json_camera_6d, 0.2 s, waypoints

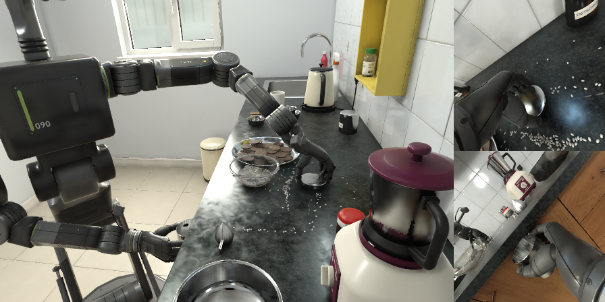R -104 233 832, 84 -20 50, 54 32 -78, 68, tips 15 6 125, 21 88 126, 4 89 125, -12 89 121, -28 89 109. L 271 89 905, 5 91 41, -100 6 -1, 72, tips 14 -2 124, 22 -89 125, 4 -89 125, -13 -82 121, -28 -84 109. Camera 1410, -6 -90 -42
{"right": {"position": [-0.104, 0.233, 0.832], "rotation": [0.010, -0.926, -0.379, 0.542, 0.323, -0.776], "gripper": 0.068, "thumb": [0.015, 0.006, 0.125], "index": [0.021, 0.088, 0.126], "middle": [0.004, 0.089, 0.125], "ring": [-0.012, 0.089, 0.121], "little": [-0.028, 0.089, 0.109]}, "left": {"position": [0.271, 0.089, 0.905], "rotation": [0.037, 0.410, -0.911, -0.998, 0.062, -0.013], "gripper": 0.072, "thumb": [0.014, -0.002, 0.124], "index": [0.022, -0.089, 0.125], "middle": [0.004, -0.089, 0.125], "ring": [-0.013, -0.082, 0.121], "little": [-0.028, -0.084, 0.109]}}

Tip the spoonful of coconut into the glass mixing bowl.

{"right": {"position": [-0.103, 0.233, 0.832], "rotation": [0.011, -0.926, -0.378, 0.541, 0.323, -0.776], "gripper": 0.054, "thumb": [0.016, 0.028, 0.123], "index": [0.021, 0.077, 0.126], "middle": [0.004, 0.083, 0.124], "ring": [-0.012, 0.085, 0.121], "little": [-0.028, 0.090, 0.109]}, "left": {"position": [0.268, 0.080, 0.915], "rotation": [0.038, 0.410, -0.911, -0.998, 0.062, -0.013], "gripper": 0.057, "thumb": [0.016, -0.034, 0.122], "index": [0.021, -0.071, 0.124], "middle": [0.004, -0.080, 0.125], "ring": [-0.013, -0.079, 0.121], "little": [-0.028, -0.084, 0.109]}}
